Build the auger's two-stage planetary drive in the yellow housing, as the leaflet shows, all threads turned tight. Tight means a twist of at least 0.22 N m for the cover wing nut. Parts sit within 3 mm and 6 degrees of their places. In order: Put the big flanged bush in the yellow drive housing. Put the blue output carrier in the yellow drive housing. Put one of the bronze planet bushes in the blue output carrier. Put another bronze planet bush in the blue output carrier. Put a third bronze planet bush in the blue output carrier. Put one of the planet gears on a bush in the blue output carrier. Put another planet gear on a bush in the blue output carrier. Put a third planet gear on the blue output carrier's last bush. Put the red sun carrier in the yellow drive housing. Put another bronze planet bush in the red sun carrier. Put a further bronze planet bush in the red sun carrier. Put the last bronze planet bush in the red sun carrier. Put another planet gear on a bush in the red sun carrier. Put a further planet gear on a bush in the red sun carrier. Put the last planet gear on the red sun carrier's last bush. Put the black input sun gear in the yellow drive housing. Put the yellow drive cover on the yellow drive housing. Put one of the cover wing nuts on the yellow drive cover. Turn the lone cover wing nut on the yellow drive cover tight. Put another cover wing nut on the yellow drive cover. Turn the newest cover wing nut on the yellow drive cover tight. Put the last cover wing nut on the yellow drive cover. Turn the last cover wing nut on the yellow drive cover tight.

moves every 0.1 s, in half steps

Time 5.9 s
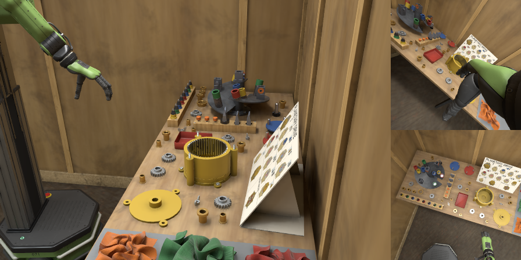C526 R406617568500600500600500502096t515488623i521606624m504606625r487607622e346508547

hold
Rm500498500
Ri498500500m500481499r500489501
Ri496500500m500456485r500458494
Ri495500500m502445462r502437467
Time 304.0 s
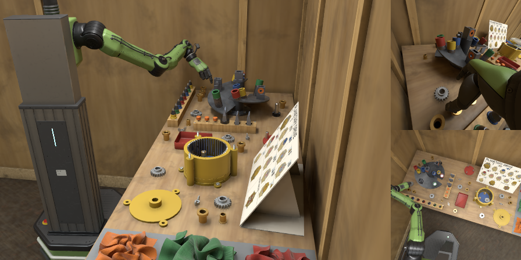C526 R513668760532594515549497413047t515505624i515589625m506544574r490540566e450630710

R516522470506532499500
R511516477504526499500
R506510485502516498500
R501506492500508498500
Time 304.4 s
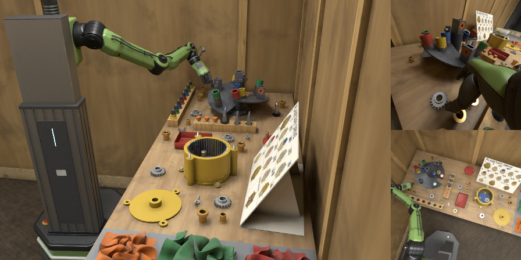C526 R516671755535593512532500405047t515505624i515589625m506544574r490540566e450629712

R501502496
hold
R500498500500500500500
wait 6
R500500502
hold
hold
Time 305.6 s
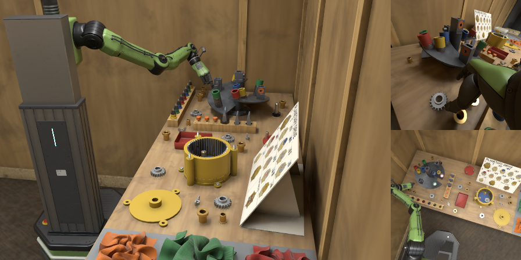C526 R516672755536593512531500405047t515505624i515589625m506544574r490540566e450629712

hold
R504506502500494500500
R509516507500488498500
R515526510500480498500
R521534513500474498500
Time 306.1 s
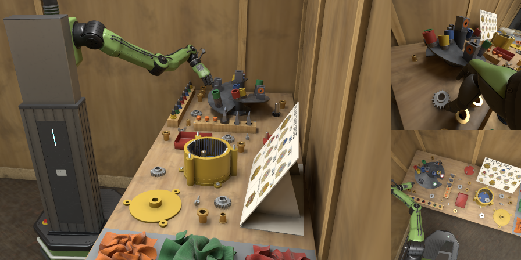C526 R518675756535592515539500408047t515505624i515589625m506544574r490540566e450630711

R524538515501470496500
R522540517502470496500
R516536514502474498500
R513530510500480498500
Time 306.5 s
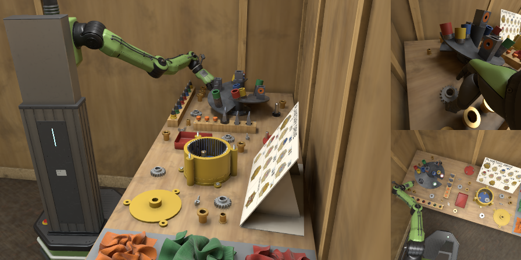C526 R523683760533592523557500418047t515505624i515589625m506544574r490540566e449633709

R507528505500486498500
R502528500500490498500
R500526500500492500500
R500522500500494500500
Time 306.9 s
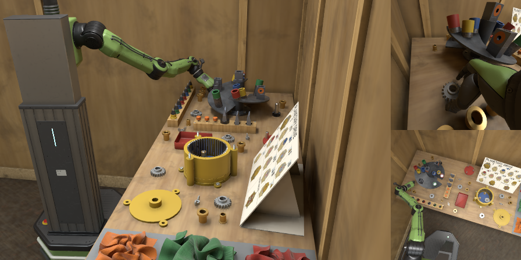C526 R524689760531591526564500423047t515505624i515589625m506544574r490540566e448634708

R500514500500496500500
hold
hold
Rt500505500i501497500
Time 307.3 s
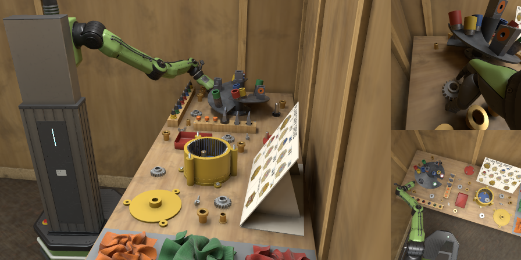C526 R524690760531591527566500424047t515505624i515589625m506544574r490540566e448635708

Ri501496500
Rt500505500i500496500
Rt500505500i500495500
Rt500505500
Rt499505500i500495500
Rt499505500i500495500
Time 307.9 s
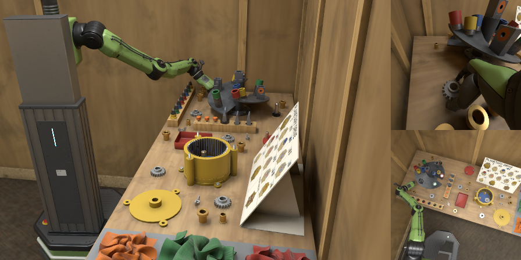C526 R524690760531591527566500425039t516510624i515583625m506544574r490540566e448635708

Rt499505500i500495500
Ri499500500
Rt499500500i500499500
Rt499509499i500490499m500500499r500500499
Rt500518498i501481498m500500497r500500497
R498500498t501525496i502475495
R500482500500506500500i502478496m500500497r500500497
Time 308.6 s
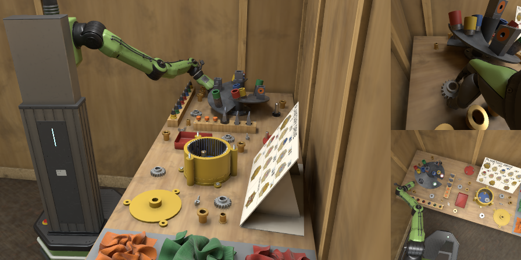C526 R523690760531591527566500424031t516514624i515578625m506544572r490540563e448635708

R502460502500510500500t501526495i503476495m500500497r500500497
R505432509500510498500i503476495m500500497
R502414512m500500497r500501497
R506402517498500498500
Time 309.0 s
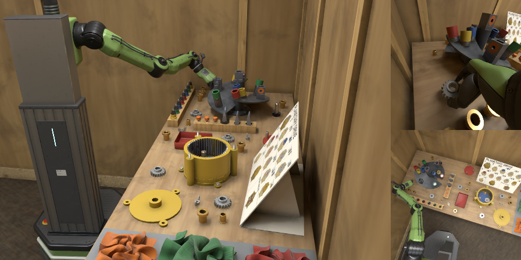C526 R524678762533591524561499421030t515515624i515577625m506544568r490541560e450631709

R508398517496494498500t502526495m500500497r500501497
R508396515496492498500
R506396513499492496500m500500497r500501498
R505396509499492496500
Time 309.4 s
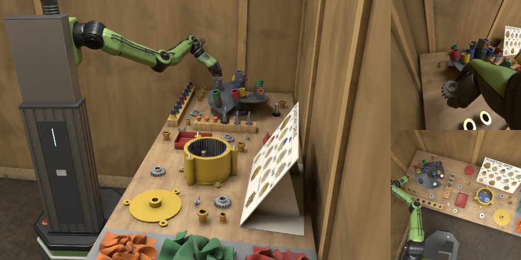C526 R526657765534591524564496424030t515516624i515577625m506544565r490542557e454624710

R501396504496492498500
R498394500496492498500t503526494i503475494m500501498r500501499
R497396496497492496500
R493396491497492496500
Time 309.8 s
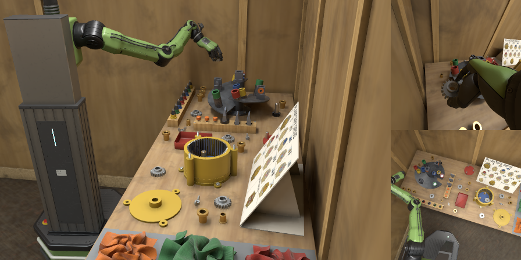C526 R526635765534591524569493428030t515516624i516577625m506545563r490543556e457617710

R492396485496492498500
R488404482496494498500
R488418480496494498500
R490438485496496498500
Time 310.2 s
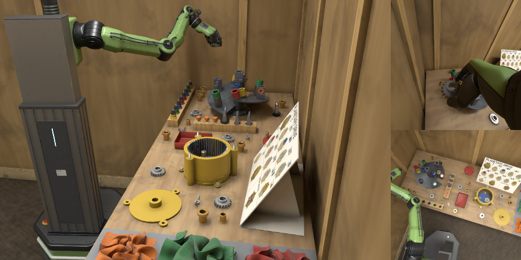C526 R524615762535591523572489432030t516516624i516577625m506545562r490543556e460610709

R493458489498496498500
R495478493
hold
hold
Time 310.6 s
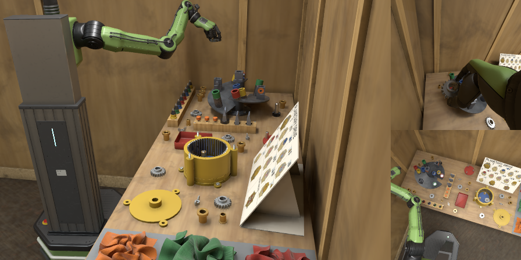C526 R523610760536591522573488433030t516516624i516577625m506545562r490543556e461608708

hold
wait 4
B498500501
B493500503
B484500506
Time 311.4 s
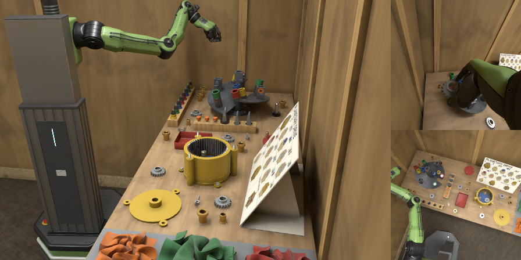C526 R523610760535591522573488433030t516516624i516577625m506545562r490543556e461608708

R497496496t504525494i502475494 B474500509
B466500512
B458499515
B452499518
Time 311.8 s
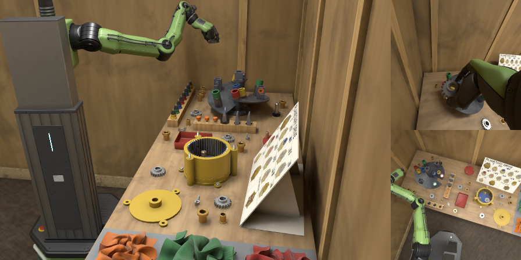C526 R520610752535591524575488435030t518516624i515577625m506545562r490543556e459608698

B445499519
B440499519
R499498496t500525495 B435499522
B432499523
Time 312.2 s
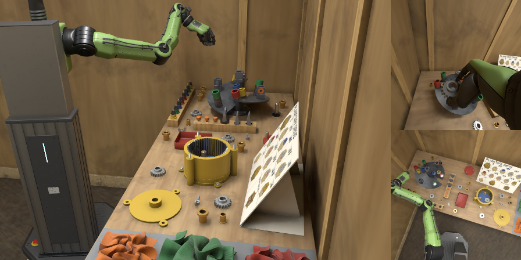C526 R514610738533591526579488440030t518516624i515577625m506545562r490543556e457608680

R498498500 B429498524
B428498525
B428498525
B428498523
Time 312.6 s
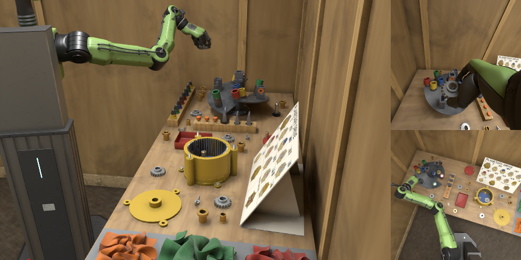C526 R507610720531591528583488446031t516516624i515577625m506545562r490543556e455608658

B430498523
B434499521
B439499520
B444499519
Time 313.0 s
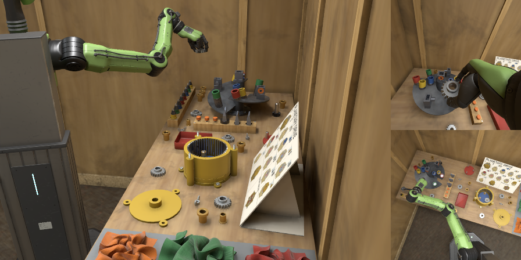C526 R503610702529591530587488451031t516516624i515577625m506545562r490543556e455608637

B449499518
B456499515
R500498498 B464499512
B472499509
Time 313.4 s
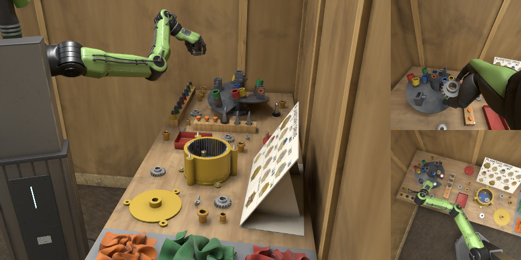C526 R501610691528591532589488456031t516516624i515577625m506545562r490543556e455608624

B480500505
R498500502500500500500 B489500503
B494500499
B492500493
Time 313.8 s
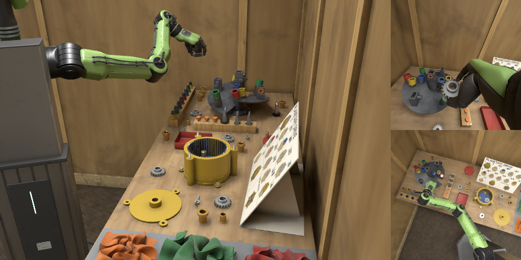C526 R501610686528591532589488456031t516516624i515577625m506545562r490543556e456608619

B484500483
B473500472
R504492488 B463501461
B454502452
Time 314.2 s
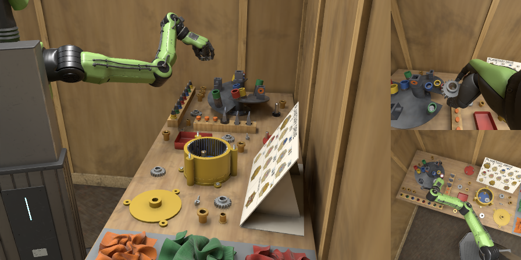C526 R513610666530591529586488450031t516516624i515577625m506545562r490543556e464608601

R501494492 B447502445
B441503441
R499496496 B436504435
B432504430
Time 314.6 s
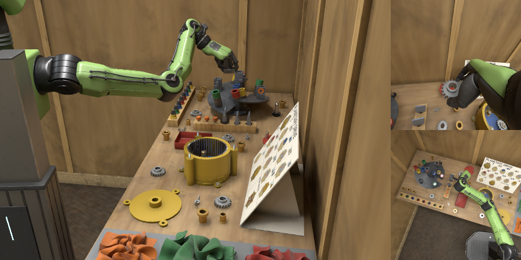C526 R536610612534591523576488436031t516516624i515577625m506545562r490543556e476608557

B430505429
B430505428
B431505430
B433505434
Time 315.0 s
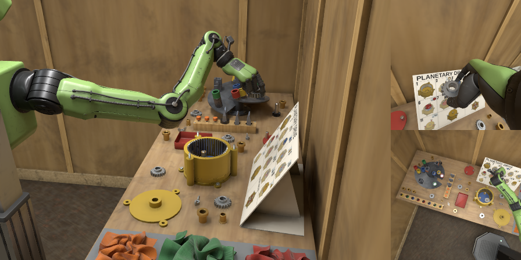C526 R550610542539591516561488422030t516516624i515577625m506545562r490543556e480608502

B435504436
B441504442
B447503448
B455503455
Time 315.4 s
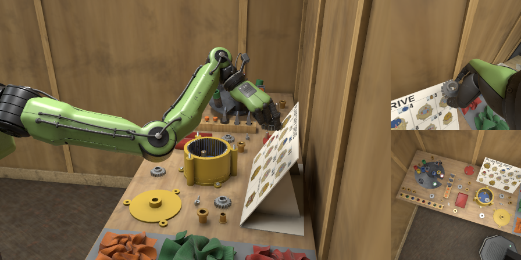C526 R551610481541591509546488412030t516516624i515577625m506545562r490543556e474608455

B462502464
R497498506 B472502473
B482501484
R499500508 B492501493
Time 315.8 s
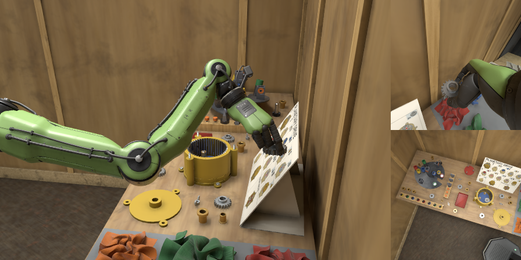C526 R546609452542591506538488408030t516516624i515577625m506545562r490543556e469608432

hold
hold
hold
hold
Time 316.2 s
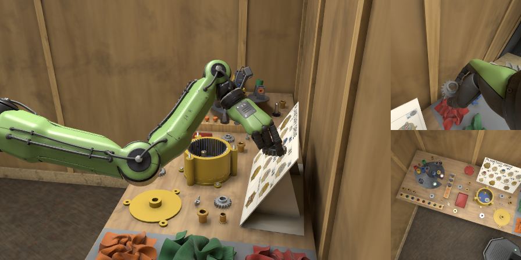C526 R547610453542591505538488408030t516516624i515577625m506545562r490543556e468608432

hold
hold
hold
R498508516500494502500 B500500500
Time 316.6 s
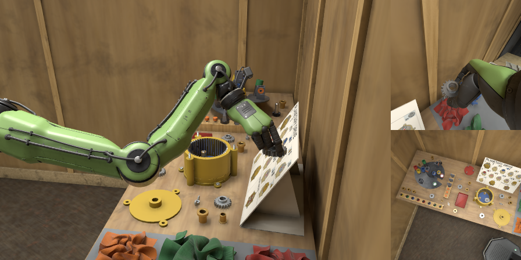C526 R547610452542591505538488408030t516516624i515577625m506545562r490543556e468608431

R498518532499488504500
R499532554499480504500
R499542572501474506500
R495548584501470508500
